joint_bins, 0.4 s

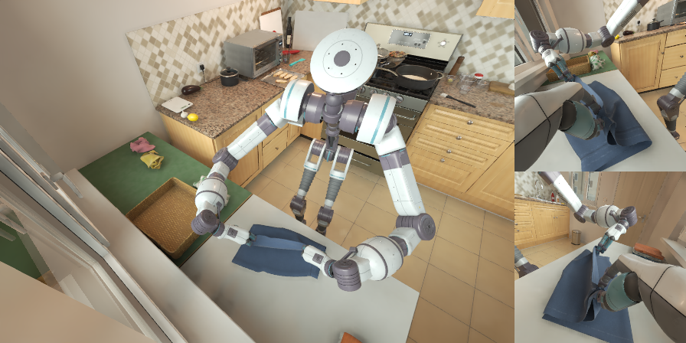R joints 69 37 -41 84 100 -93 -52, 664 -164 849, -35 12 -93, -1 99 13, 0, tips 23 65 149, 29 83 154, 6 53 151. L joints 60 38 -37 96 96 -90 -46, 591 133 826, -35 -12 -93, 0 99 -12, 0, tips 24 -65 149, 30 -85 154, 7 -54 151. Torso joints 450. Base. Camera 1103 174 1859, -60 -36 -71, -48 87 -4

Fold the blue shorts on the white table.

139 113 122 92 127 116 118 0 128 128 128 128 128 128 128 128 128 136 119 124 105 133 117 123 0 128 128 128 128 128 128 128 128 128 128 128 128 128
